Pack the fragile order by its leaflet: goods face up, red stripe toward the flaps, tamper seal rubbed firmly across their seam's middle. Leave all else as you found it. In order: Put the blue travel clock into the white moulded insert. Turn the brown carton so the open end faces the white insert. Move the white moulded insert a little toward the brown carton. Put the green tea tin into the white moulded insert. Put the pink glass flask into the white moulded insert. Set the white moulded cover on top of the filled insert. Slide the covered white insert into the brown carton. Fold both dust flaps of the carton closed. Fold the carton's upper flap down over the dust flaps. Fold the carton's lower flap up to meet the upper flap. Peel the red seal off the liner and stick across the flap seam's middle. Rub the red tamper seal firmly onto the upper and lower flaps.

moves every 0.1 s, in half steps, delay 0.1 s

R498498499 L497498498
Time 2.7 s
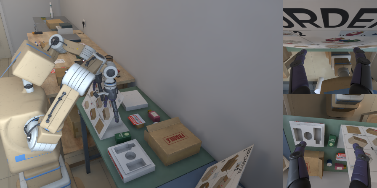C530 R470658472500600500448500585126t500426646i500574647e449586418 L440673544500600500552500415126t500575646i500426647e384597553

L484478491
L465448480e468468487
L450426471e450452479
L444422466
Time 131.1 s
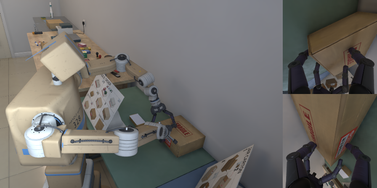C530 R553699485539562568441574467086t500449646i500551646e494635395 L547699503541588478590464523104t500561646i500441646e477620551

R492494537
R492494535
R492492535i500477500
R495492528
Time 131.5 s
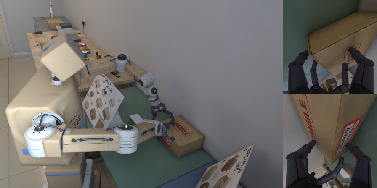C530 R550699490539562568441573467086t500449646i500551646e494635399 L547699503541588478590464523104t500561646i500441646e477620551

R502494520
Ri500476500 Lt500473501
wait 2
R505490510
R508484509 Lt500474501
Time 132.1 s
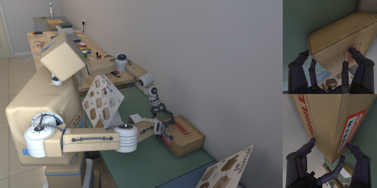C530 R549699492539562568441573467086t500449646i500551646e493635400 L547699503541588478590464523104t500561646i500441646e477620551

R508480507i500475500
R509476503
R510474501i500473500
R511476499i500472500
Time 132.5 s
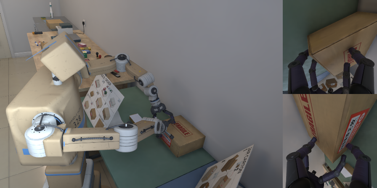C530 R549698492539562569441574467088t500449646i500554646e493634400 L547699503541588477590464523104t500561646i500441646e477620551

R515480492i500471499 Lt500475502
R521484482i500470499
R525488475i500469498
R529492472i500469498
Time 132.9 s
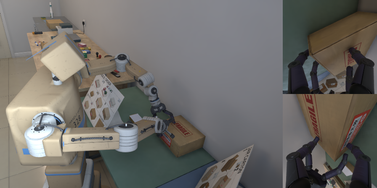C530 R550695491538561569441574468088t500449646i500554647e494633398 L547699503541588477590464523105t500562646i500441646e477620551

R531494470i500469498 Lt500474502
R532494467
R531494470i500469498
R531494470
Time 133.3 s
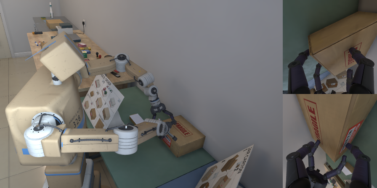C530 R552695486538561570440573468087t500449646i500552647e494633395 L547699503541588477591464523105t500562646i500441646e478620551

R532494469i500469497
R537494460
R532494469
R531494470
